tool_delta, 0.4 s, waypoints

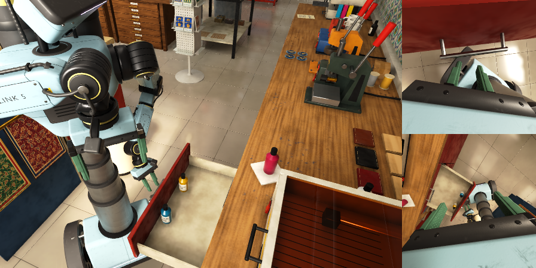R -179 409 372, 0 100 0, -91 0 -40, 110. L -220 982 758, 34 89 -29, -66 0 -75, 34. Camera 1585, 0 65 76, 100 -1 0

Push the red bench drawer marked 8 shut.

R500500500 L499500506500500500500
